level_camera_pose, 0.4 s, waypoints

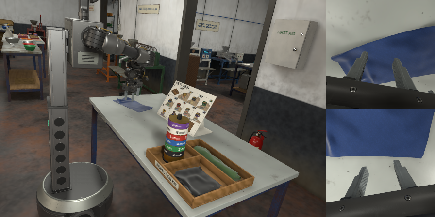R -202 575 1741, 2 100 4, 89 0 -45, 51. L -161 573 1896, -5 100 -4, 37 -2 -93, 50. Base. Camera 654, 4 34 94, 99 -12 0
R450644685502600504589500455051 L460643724495600496537498407050 B500500500

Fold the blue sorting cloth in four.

R443644693507599508575500434051 L465645719492599492574500433050
